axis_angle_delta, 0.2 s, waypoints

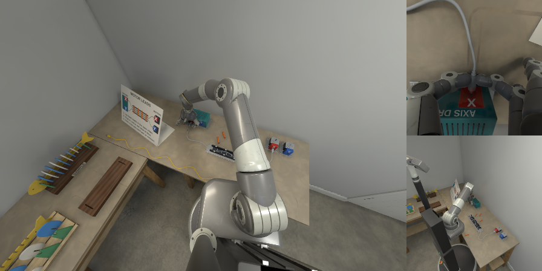R 616 364 832, 0 4 -100, 22 98 4, 5, tips 0 -17 158, 30 97 176, 0 12 160, -30 95 177. Base. Camera 8 167 1693, 52 8 -85, 15 -99 0

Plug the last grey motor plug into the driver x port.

position: 0.3 0.0 0.0; rotation: -0.15 -0.89 -0.43 0.1; gripper: 0.0; thumb: 0.0 1.3 -0.8; index: 0.0 0.0 0.0; middle: 0.0 -2.0 -1.3; ring: 0.0 -0.1 0.0
